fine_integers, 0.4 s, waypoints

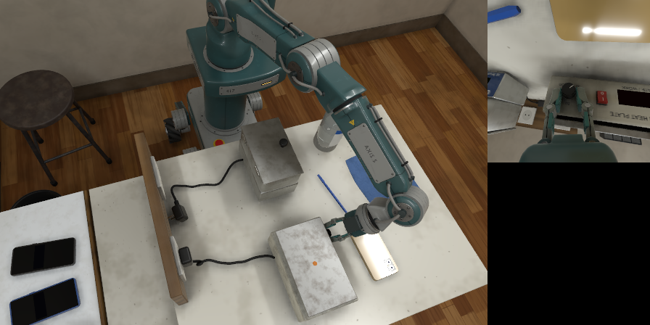R 681 47 44, -13 -57 -81, 99 0 -16, 21. Base. Camera 820 -277 838, -43 21 -88, 32 94 7
68098,4689,4378,18800,19750,-7605,2117,0,0,0

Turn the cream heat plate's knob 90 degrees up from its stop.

67925,4702,4317,18724,18338,-5299,1134,-2,-1,-1
